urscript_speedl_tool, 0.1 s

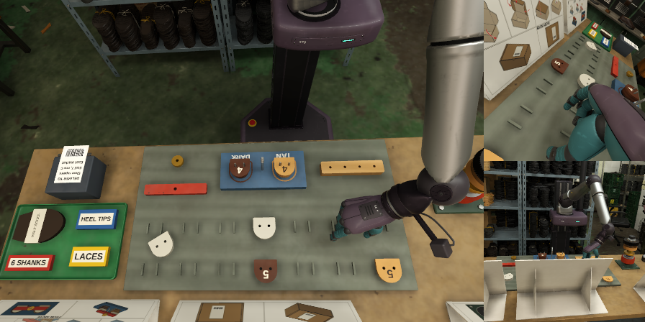R 212 698 99, 0 99 -17, -100 -1 -9, 43, tips 15 7 125, 15 86 126, 6 43 74, -10 40 66, -21 39 60. Base. Camera 1634, -6 92 39, 100 7 0

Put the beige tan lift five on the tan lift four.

speedl(in_tool([0.156, -0.171, 0.061, 0.01, -0.17, -0.03]), a=5)
rq_move(142)
set_thumb([0.000, 0.000, 0.000])
set_index([0.000, 0.000, 0.000])
set_middle([0.000, 0.000, 0.000])
set_ring([0.000, 0.000, 0.000])
set_little([0.000, 0.000, 0.000])
set_base([0.000, 0.000, 0.00])
